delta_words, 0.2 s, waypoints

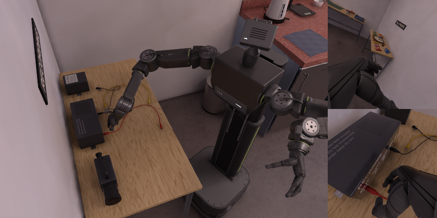R -258 1105 875, -24 82 -51, -39 40 83, 14, tips 14 21 90, 14 58 92, 6 36 58, -8 34 51, -18 33 47. L 384 743 398, -85 38 -37, -45 -16 88, 81, tips 13 10 103, 18 -89 104, 3 -89 105, -11 -90 102, -24 -88 86. Base. Camera 1168, 2 73 68, 100 -3 0

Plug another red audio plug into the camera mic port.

R right 42 up 16 near 2 tipaway 2 ccw 14 tipleft 2 open 1t500499500i500500500m500500503r500500502l500500501 L right 0 tipaway 0 B500500500
